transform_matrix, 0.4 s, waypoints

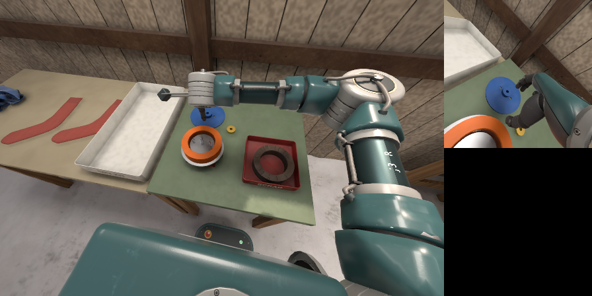R 524 169 978, 13 4 -99, 95 27 14, 70, tips 15 4 124, 24 89 125, 6 89 125, -10 40 66, -22 39 59. Base. Camera 121 13 1385, 51 11 -85, 20 -98 0
matrix: -0.273 0.953 0.130 0.524 0.962 0.270 0.042 0.169 0.005 0.136 -0.991 0.978; gripper: 0.070; thumb: 0.015 0.004 0.124; index: 0.024 0.089 0.125; middle: 0.006 0.089 0.125; ring: -0.010 0.040 0.066; little: -0.022 0.039 0.059
base: 0.000 0.000 0.000

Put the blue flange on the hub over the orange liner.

matrix: -0.272 0.961 0.055 0.608 0.962 0.272 0.018 0.187 0.002 0.058 -0.998 0.940; gripper: 0.069; thumb: 0.015 0.005 0.124; index: 0.023 0.088 0.125; little: -0.021 0.039 0.060
